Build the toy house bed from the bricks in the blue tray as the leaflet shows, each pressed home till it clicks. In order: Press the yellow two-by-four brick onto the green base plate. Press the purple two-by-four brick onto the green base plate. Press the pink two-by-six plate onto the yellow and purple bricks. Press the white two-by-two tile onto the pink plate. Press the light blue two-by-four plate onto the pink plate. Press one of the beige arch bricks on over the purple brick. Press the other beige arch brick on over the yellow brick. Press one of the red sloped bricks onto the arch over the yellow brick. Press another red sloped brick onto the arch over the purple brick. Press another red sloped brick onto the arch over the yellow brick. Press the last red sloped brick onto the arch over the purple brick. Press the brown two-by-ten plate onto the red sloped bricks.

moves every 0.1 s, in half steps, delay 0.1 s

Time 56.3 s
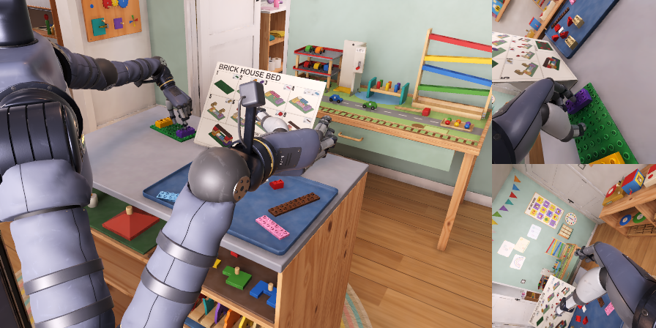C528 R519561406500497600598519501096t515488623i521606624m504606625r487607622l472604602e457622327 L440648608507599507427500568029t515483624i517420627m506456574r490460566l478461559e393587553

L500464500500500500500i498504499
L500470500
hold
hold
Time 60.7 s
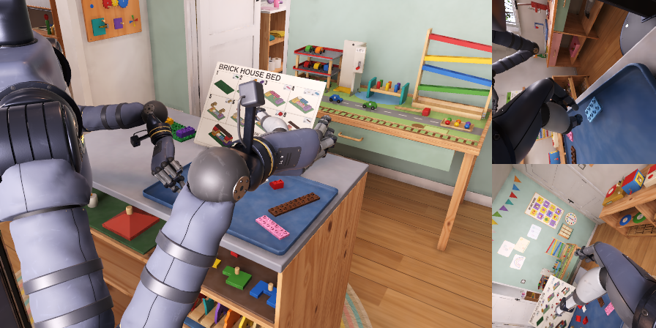C528 R519561406500497600598519501096t515488623i521606624m504606625r487607622l472604602e457622327 L458645488562577483527500596001t515465624i516442625m506456574r490460566l479461559e361614532

L515536489
L511534493
L504526498
L498518499
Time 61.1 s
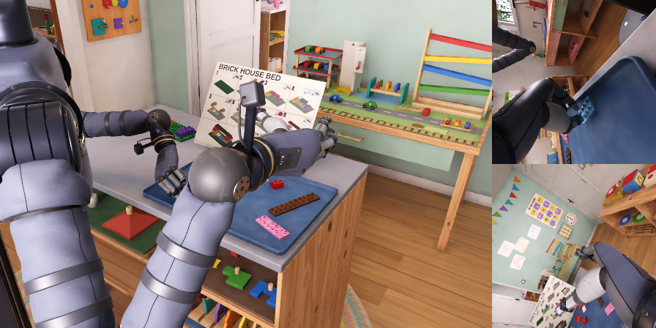C528 R519561406500497600598519501096t515488623i521606624m504606625r487607622l472604602e457622327 L460651487562577483527500596001t515465624i516442625m506456574r490460566l479461559e363617529

L500510500
L509504508
L520502514
L529502519
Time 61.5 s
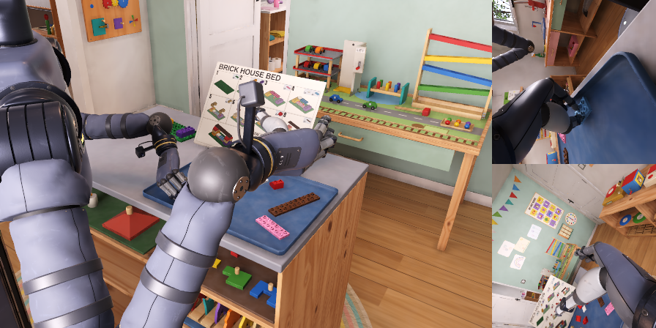C528 R519561406500497600598519501096t515488623i521606624m504606625r487607622l472604602e457622327 L462653488562576483527500596001t515465624i516442625m506456574r490460566l479461559e364618529

L532500521
L529500519
L524500515
L514496509
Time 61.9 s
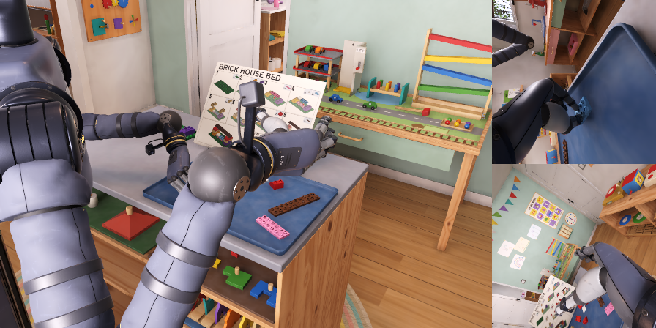C528 R519561406500497600598519501096t515488623i521606624m504606625r487607622l472604602e457622327 L468653492562577483527500596001t515465624i516442625m506456574r490460566l479461559e369619529

L505492504
L500482500
L500470500
L500460500
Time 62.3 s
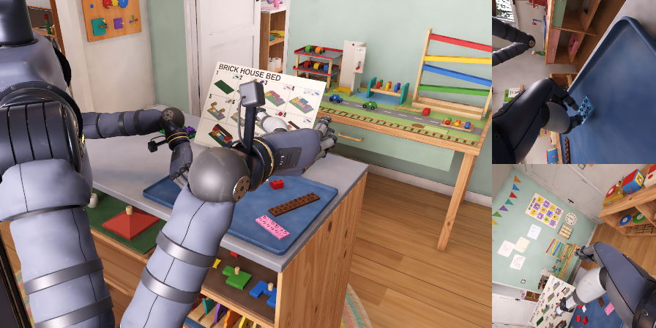C528 R519561406500497600598519501096t515488623i521606624m504606625r487607622l472604602e457622327 L469650493562577483527500596001t515465624i516442625m506456574r490460566l479461559e371619530

L500456500
L500472500
hold
hold
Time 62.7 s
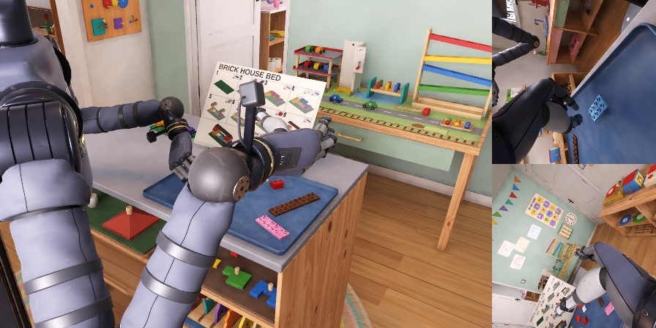C528 R519561406500497600598519501096t515488623i521606624m504606625r487607622l472604602e457622327 L469643493562577483527500596001t515465624i516442625m506456574r490460566l479461559e372617533

L500500500
Li500499500
Lt514495500i499486502m500501504r500500501
Lt537479491i498457498m498491530r500500517l500501506
Lt548462477i505433485m496449551r496473549l496492530
Lt535450462i508436475m497405532r493421546l487458544
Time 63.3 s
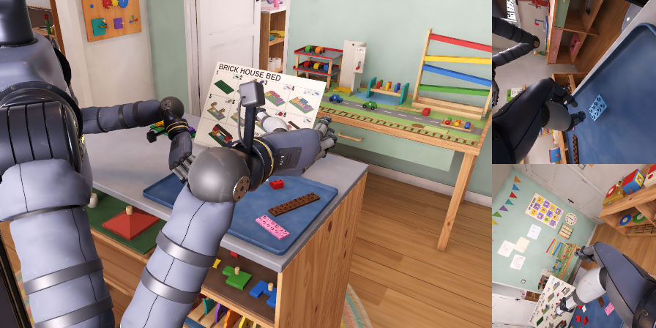C528 R519561406500497600598519501096t515488623i521606624m504606625r487607622l472604602e457622327 L469643493562577483527500596003t531460624i515425627m506457583r490461570l479461561e372617533

Lt505449457i509459476m500406500r493402516l480423522
Lt492466470i508481484m502443480r497427488l482429498
Lt493485486i504496496l494462487
Lt497499500i499511510m500499499r500491492l500488491
